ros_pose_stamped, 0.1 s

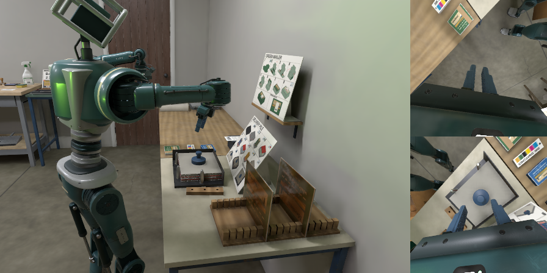R 502 -114 251, -11 24 -96, 91 41 -1, 55. L 439 298 373, 0 1 -100, -100 1 0, 15. Base. Camera -370 -973 651, 68 64 -34, 69 -72 4
right_pose: {position: {x: 0.5018, y: -0.1137, z: 0.2508}, orientation: {x: -0.539, y: -0.831, z: -0.071, w: 0.114}}
right_gripper: {position: 0.0551}
left_pose: {position: {x: 0.4391, y: 0.2978, z: 0.3731}, orientation: {x: -0.705, y: 0.709, z: 0.002, w: 0.002}}
left_gripper: {position: 0.0151}
base: {forward: 0.0000, left: 0.0000, turn_left: 0.000}

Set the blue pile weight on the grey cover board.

finished: true
